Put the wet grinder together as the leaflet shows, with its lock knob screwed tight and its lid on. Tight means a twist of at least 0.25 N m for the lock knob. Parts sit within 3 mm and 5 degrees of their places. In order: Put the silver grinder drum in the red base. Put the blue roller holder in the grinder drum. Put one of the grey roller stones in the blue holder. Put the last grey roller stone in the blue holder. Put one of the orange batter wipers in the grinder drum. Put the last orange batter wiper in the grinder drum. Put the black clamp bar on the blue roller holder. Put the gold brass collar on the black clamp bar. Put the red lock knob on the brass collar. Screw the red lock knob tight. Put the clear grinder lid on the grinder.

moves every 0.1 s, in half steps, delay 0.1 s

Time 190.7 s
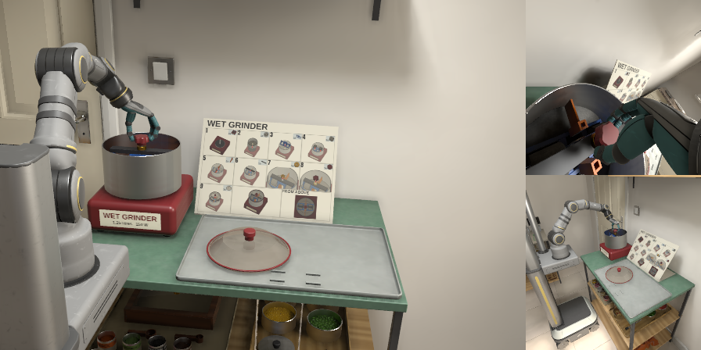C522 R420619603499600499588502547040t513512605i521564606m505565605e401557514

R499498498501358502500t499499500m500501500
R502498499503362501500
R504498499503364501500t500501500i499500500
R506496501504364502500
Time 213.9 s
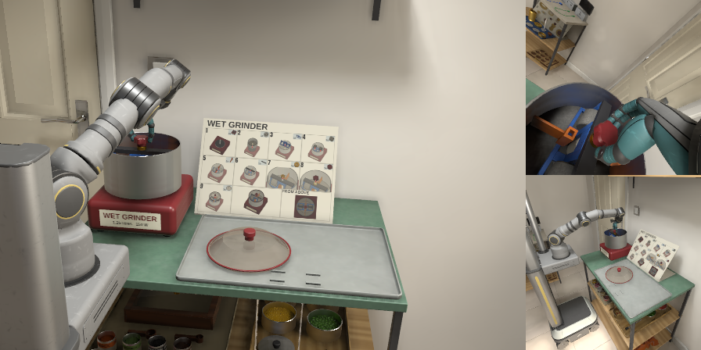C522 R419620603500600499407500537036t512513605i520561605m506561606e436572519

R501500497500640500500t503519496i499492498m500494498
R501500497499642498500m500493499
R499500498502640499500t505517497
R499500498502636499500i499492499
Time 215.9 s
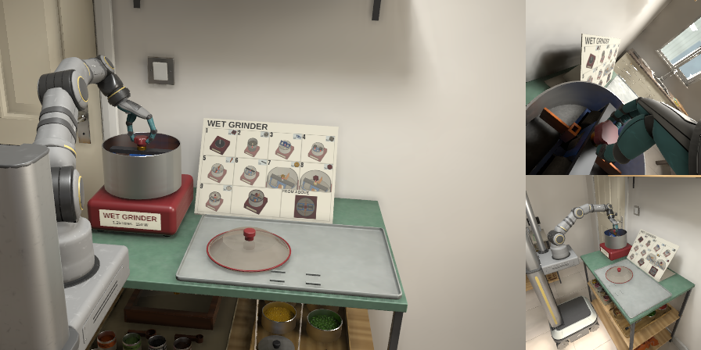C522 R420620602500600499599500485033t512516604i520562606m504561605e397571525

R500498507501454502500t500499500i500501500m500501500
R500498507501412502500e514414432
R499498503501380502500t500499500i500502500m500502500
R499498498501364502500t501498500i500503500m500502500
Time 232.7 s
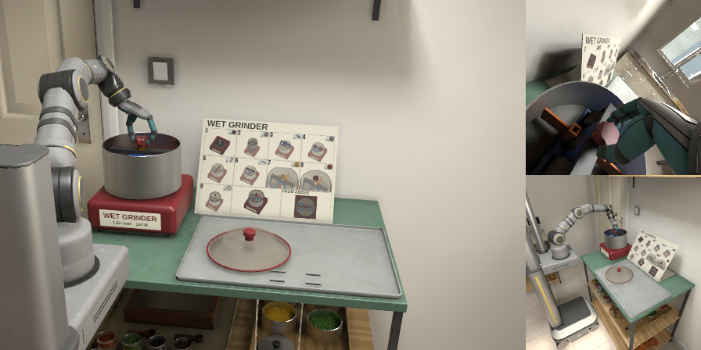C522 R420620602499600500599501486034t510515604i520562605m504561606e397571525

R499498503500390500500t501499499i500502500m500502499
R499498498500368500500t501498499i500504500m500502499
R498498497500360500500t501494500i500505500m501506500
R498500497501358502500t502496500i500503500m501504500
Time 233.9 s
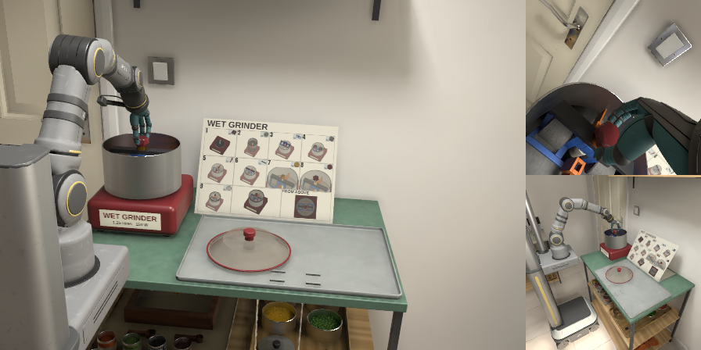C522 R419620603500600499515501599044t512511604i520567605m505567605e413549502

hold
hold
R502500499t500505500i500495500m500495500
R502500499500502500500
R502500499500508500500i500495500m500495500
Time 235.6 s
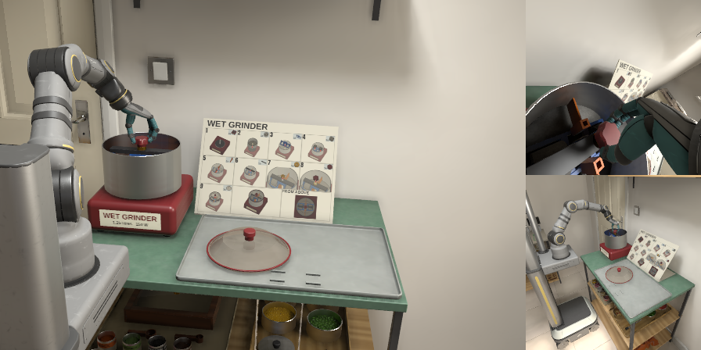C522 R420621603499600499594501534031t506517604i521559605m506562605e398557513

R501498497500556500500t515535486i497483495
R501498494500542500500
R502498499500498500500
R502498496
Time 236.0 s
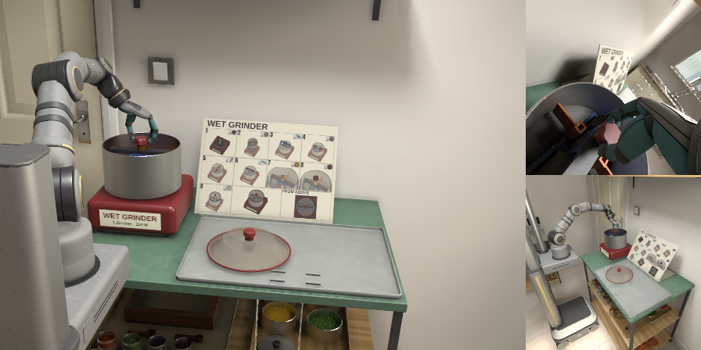C522 R419621603499600500600501504030t510518604i521559605m506563605e396565521

hold
hold
hold
R502498496500506500500
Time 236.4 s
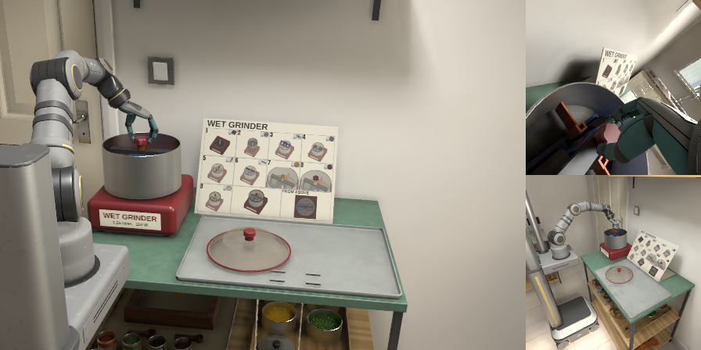C522 R419621603500600499599501512030t512518604i521559605m506562605e396564520

R502498496500512500500t510534486i497483494m498480492
R502498496500512500500
hold
hold
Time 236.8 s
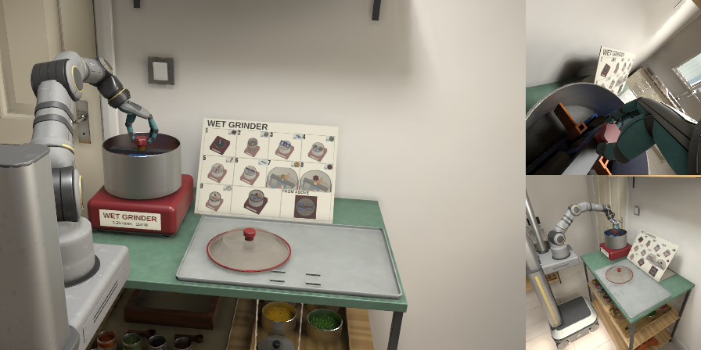C522 R419621604500600500600500508030t512518604i521558605m504562605e396565520

hold
R501498497500500500500
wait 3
R502498499500500500500
hold
hold
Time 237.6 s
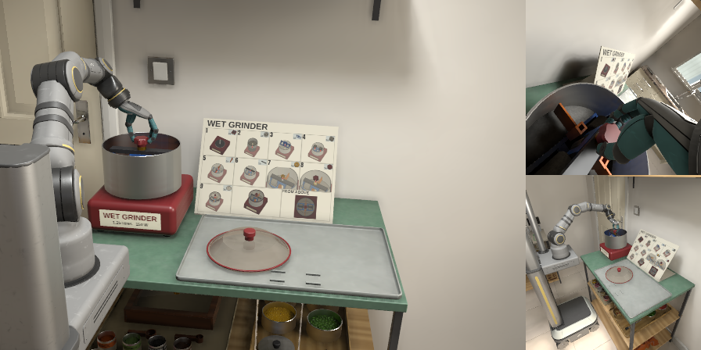C522 R419621604500600500600500508030t512518604i521558605m504562605e396565521

hold
R502498499500500500500
hold
hold
hold
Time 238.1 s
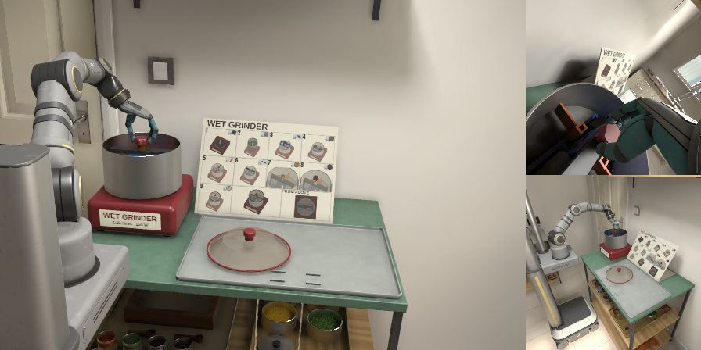C522 R419621604500600500600500510030t513518604i521558605m504562605e396565521

hold
Rt505520495i498491498m501488497
R501498494500506500500t501502500i500499500m500499500
R503498493498508501500t500499500i500501500m500501500
Rt500499500i500501500m499501500
Rt501499500i500501500m499501500
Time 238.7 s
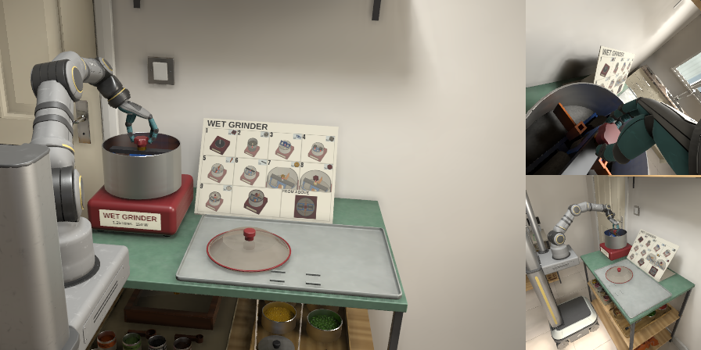C522 R420621603500600499600500507035t512515604i521560605m504564606e396565521

Rt501498500i500502500m499502500
Rt501492499i499508499m500508499
Ri499510499m501507499
Rt500496500i499507500m502503500
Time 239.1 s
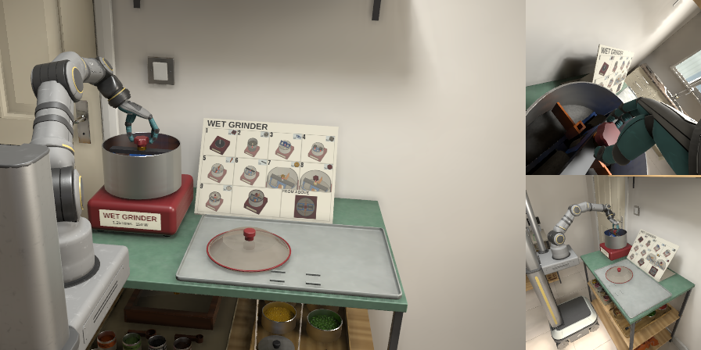C522 R420620603500600499600501506044t513511604i521566605m504569605e396565521

Ri500502500m501499500
Rt500501501m501498500
Ri500499500
R502498499t500501500
hold
R502494499
R502490499
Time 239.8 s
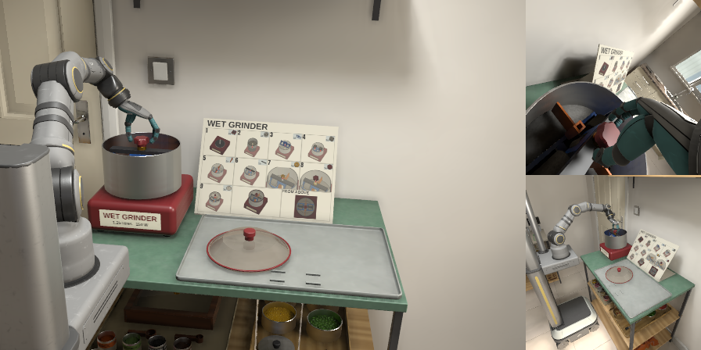C522 R420620603500600499600501506048t513509604i520570605m505569605e396565521

R500478500
R502460499
R511442495
R529430482
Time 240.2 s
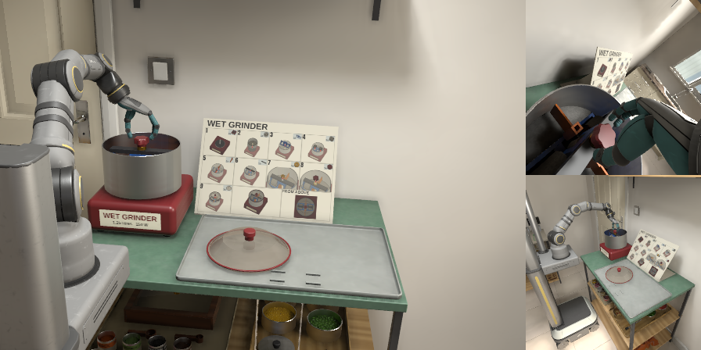C522 R420617603500600499600501506048t513509604i520570605m505569605e396565521

R555442467500498500500
R581474449
R602510437500496500500
R614534429500496500500
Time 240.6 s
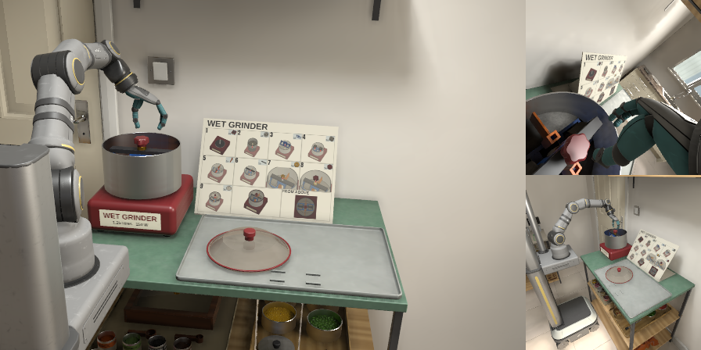C522 R428609597500600499600501507048t513509604i520570605m505569605e399560516

R615546427500494500500
R615550427
R614556429500496500500
R609564429500496500500
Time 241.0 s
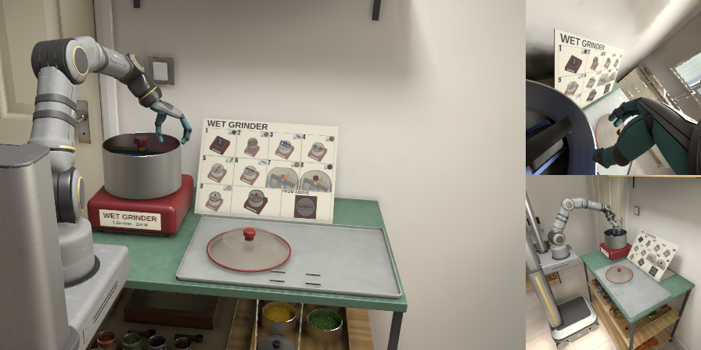C522 R446616586500600499600501510048t513509604i520570605m505569605e404552507

R606574431500496500500
R603580434500494500500
R601582435
R601582435502496499500
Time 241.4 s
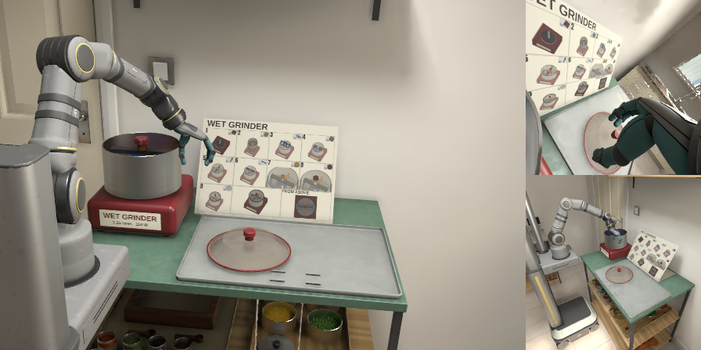C522 R463628575500600499599501512048t513509604i520570605m505569605e408550504

R601582435502496499500
R601582435
R600582438500496500500
R599580439500496500500
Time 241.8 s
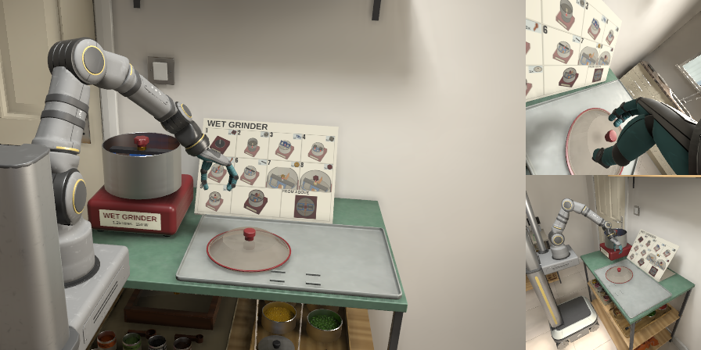C522 R479641565500600500599500514048t513509604i520570605m505569605e412551506

R591576442
R581568449502496499500
R567556456
R554544465
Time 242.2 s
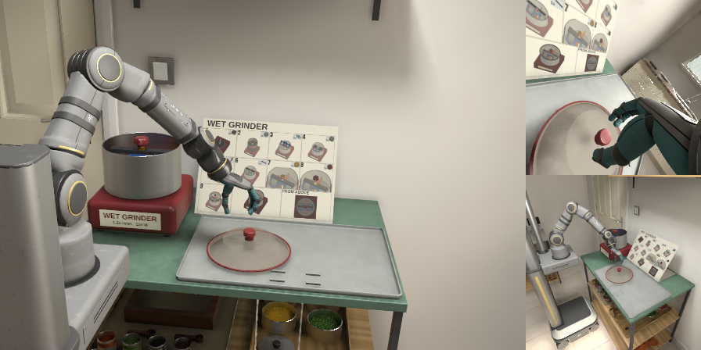C522 R493653556500600500599500516048t513509604i520570605m505569605e420556510

R537530477
R523516487
hold
hold
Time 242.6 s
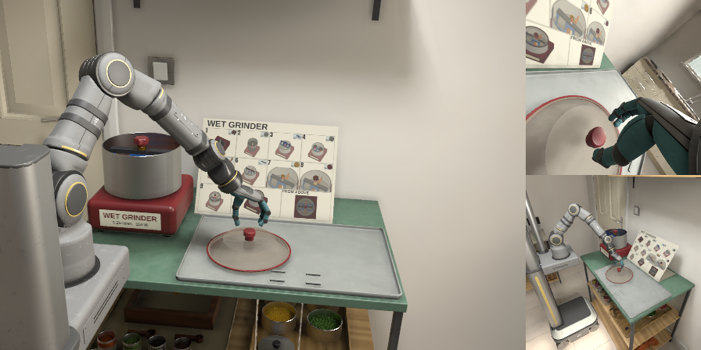C522 R499658552500600500599500517048t513509604i520570605m505569605e424559513

hold
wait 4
R501510504t500502500i500499500m500499500
R500522507t500508499i499496500m500496499
R498530508501498502500t500502500i500499500m500499500
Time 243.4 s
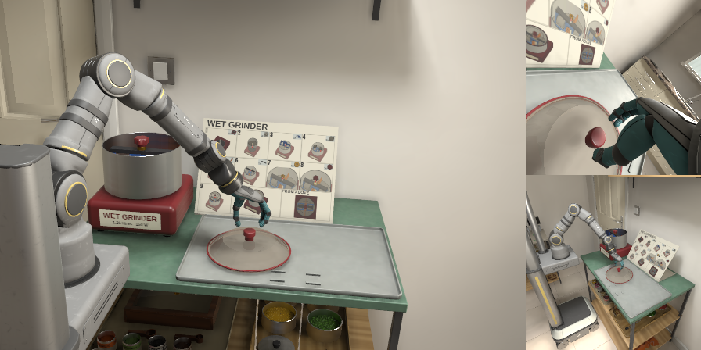C522 R499658553500600500599500517046t513510604i520569605m505569605e424559513

R499532506t500509499i500495500m500495499
R499528503t500498500i500499500m500500501
R500522500500500500500
R500514500
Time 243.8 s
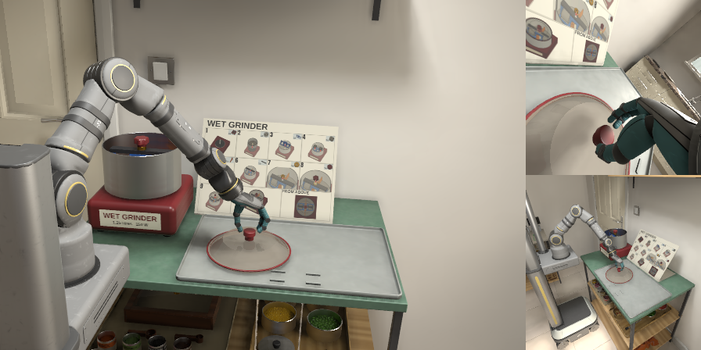C522 R499663553499600500598500518038t513515604i520565605m505566605e425562516

hold
hold
hold
Rt500503501i500498501m500497500
Rt500505501i500495501m500494500
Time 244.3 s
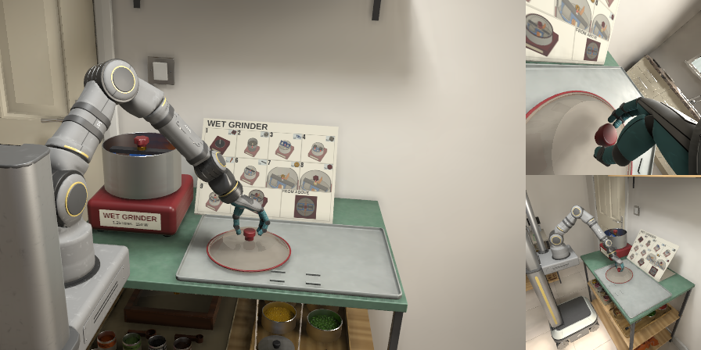C522 R499664553500600500598500518042t513512604i520566605m505567606e425563517

Ri500495500
Rt500505500i500494500m500494500
Rt500505500i500493500m500494500
Rt500505500m500494500
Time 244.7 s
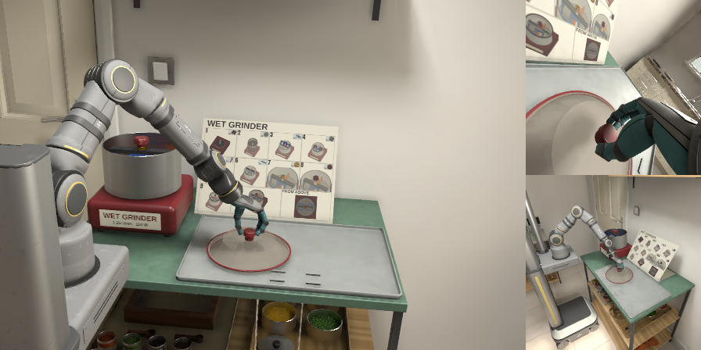C522 R499665553500600500598500518030t513518605i520560606m505560606e425563517

Rt500502500i500496500m500499500
Rt500507498i500496498m500497498
Rt501515496i499493498m500493497
Rt501517495i499492498m500492497
Rt501513497i499494499m500494498
Ri499493498
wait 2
R501486502
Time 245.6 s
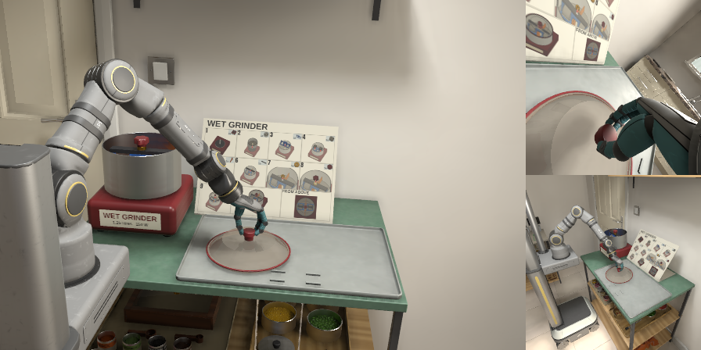C522 R499665553500600500598500518024t513520604i520557605m506557605e425563517

R499470503
R492450506
R481434511500498500500
R469414519500496500500t501514496
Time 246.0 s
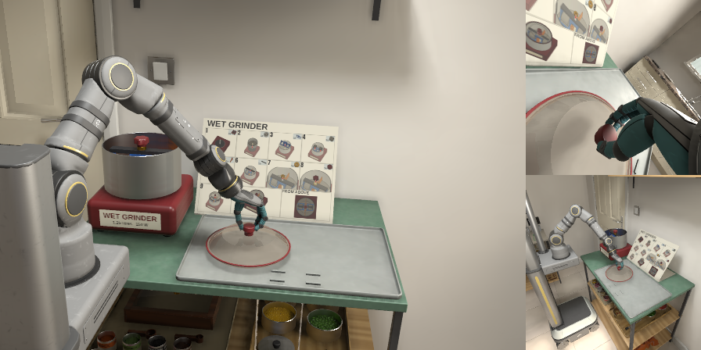C522 R498660554500600500598500518024t513520604i520557605m506557605e425561515

R459400526500494500500t501516496i499492498m499492498
R451386531500492500500t501518495i498491498m499492497
R445380533500492500500m500491497
R445374533500492500500i498491497
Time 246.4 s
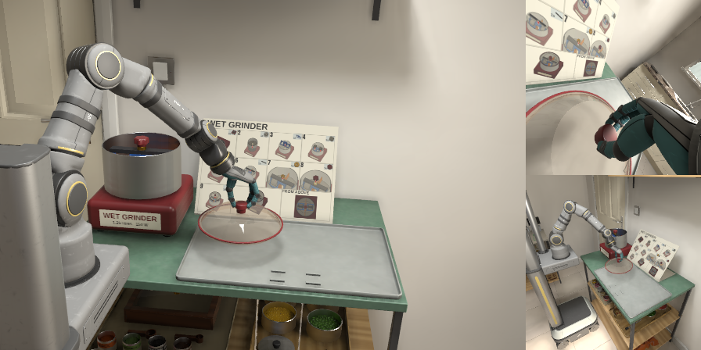C522 R492644558500600500598500521024t513520604i520557606m505557605e420553507

R443374534498490501500
R443372534498490501500
R442374535498488501500
R437378539500488500500
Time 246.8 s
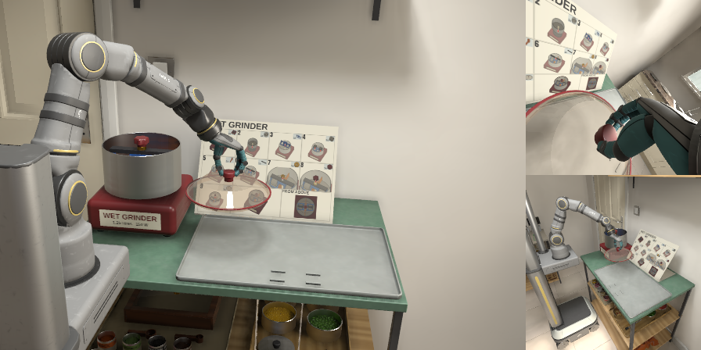C522 R483625563500600500597500526024t513520604i520556605m506557605e416547497

R429386545500486500500
R419398551500482500500
R408410557500480500500
R400426562501478502500
